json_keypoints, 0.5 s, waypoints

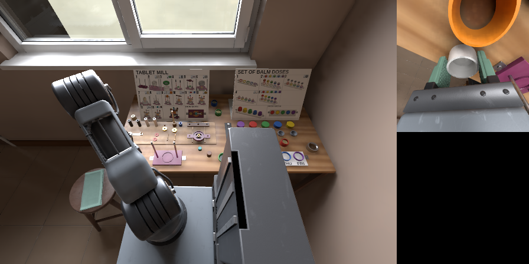R 279 -285 758, 0 0 -100, -67 -74 0, 51. Base. Head -89 54. Camera -58 94 1547, 1 -58 -81, -100 -2 0
{"arm": {"points": [278.4, -285.0, 878.1, 302.3, -259.0, 758.1, 254.8, -312.0, 758.2]}, "base": [0.0, 0.0, 0.000], "head": [-1.550, 0.948]}

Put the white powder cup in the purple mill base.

{"arm": {"points": [278.4, -284.9, 905.0, 298.7, -262.7, 785.0, 258.4, -308.2, 785.1]}, "base": [-0.1, 0.0, 0.001]}
